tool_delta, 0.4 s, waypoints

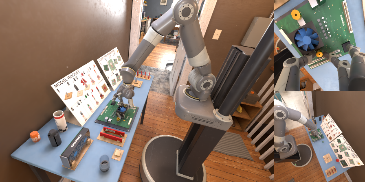R -20 611 714, -3 100 3, -71 -4 70, 19, tips 0 -22 175, 30 95 176, 0 20 178, -30 95 176. Base. Camera 672, 6 55 83, 99 -11 0

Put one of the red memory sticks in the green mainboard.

R500500500500500500562t500465501i500523487m500534500r500523487 B500500500
